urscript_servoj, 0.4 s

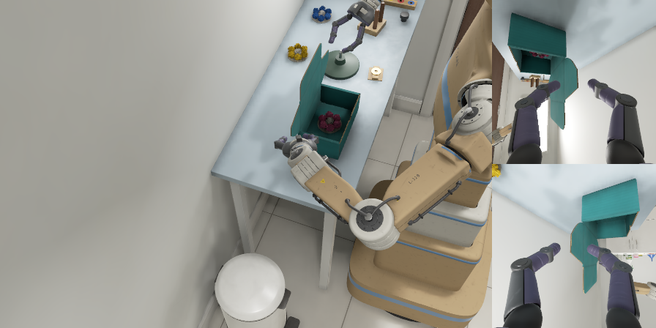R joints 77 63 -106 103 -15 9 -24, 450 -220 182, 40 69 -60, -87 50 0, 43, tips 0 -30 146, 0 29 147. L joints 51 55 -63 98 -40 5 -34, 463 187 183, 36 -71 -60, 89 45 0, 44, tips 0 30 146, 0 -30 146. Torso joints 536. Base. Camera 162 1053 1394, 27 -50 -82, -93 -37 -8
servoj([1.3364, 1.0963, -1.8465, 1.7996, -0.2559, 0.1624, -0.4127]) # right
rq_move(168) # right
set_thumb([0.000, -0.030, 0.146]) # right
set_index([0.000, 0.029, 0.147]) # right
servoj([0.8837, 0.9516, -1.0984, 1.7051, -0.6958, 0.0946, -0.5955]) # left
rq_move(167) # left
set_thumb([0.000, 0.030, 0.146]) # left
set_index([0.000, -0.030, 0.146]) # left
set_torso([0.536])
set_base([0.000, 0.000, 0.0000])

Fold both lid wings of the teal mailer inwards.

servoj([1.3139, 1.0496, -1.8438, 1.7661, -0.2386, 0.1479, -0.4103]) # right
rq_move(186) # right
set_thumb([0.000, -0.025, 0.146]) # right
set_index([0.000, 0.024, 0.147]) # right
servoj([0.8812, 0.9094, -1.1096, 1.6708, -0.6867, 0.0786, -0.6101]) # left
rq_move(187) # left
set_thumb([0.000, 0.024, 0.146]) # left
set_index([0.000, -0.025, 0.146]) # left
set_base([0.000, 0.000, 0.0003])
